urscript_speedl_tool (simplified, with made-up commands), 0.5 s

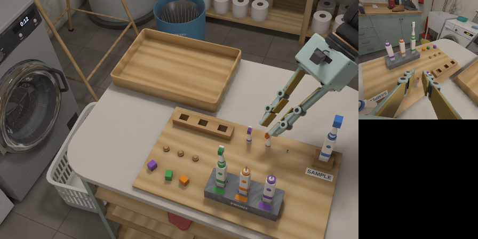R 181 842 646, -62 71 -34, -48 0 88, 28. Camera 1839, -6 78 62, 100 8 0

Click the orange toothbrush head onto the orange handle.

speedl(in_tool([-0.011, 0.000, 0.012, -0.04, 0.00, 0.04]), a=5)
rq_move(215)
